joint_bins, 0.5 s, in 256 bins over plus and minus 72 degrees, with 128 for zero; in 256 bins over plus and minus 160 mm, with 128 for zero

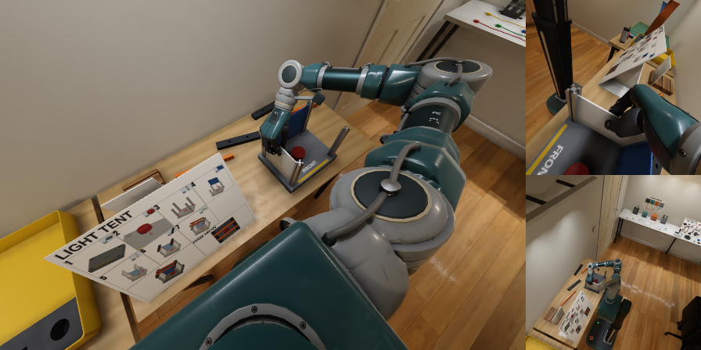R joints 66 78 -82 104 122 -80 -74, 348 -284 162, -28 -3 -96, -13 99 1, 4, tips 15 34 125, 20 52 126, 4 53 125, -13 51 121, -28 51 109. Torso joints 740. Base. Head -35 63. Camera 103 -42 661, 36 -26 -90, -58 -81 0

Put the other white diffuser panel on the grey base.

128 128 128 128 128 128 128 87 128 119 127 128 141 127 128 141 129 128 142 128 128 144 128 128 128 128 128 128 128
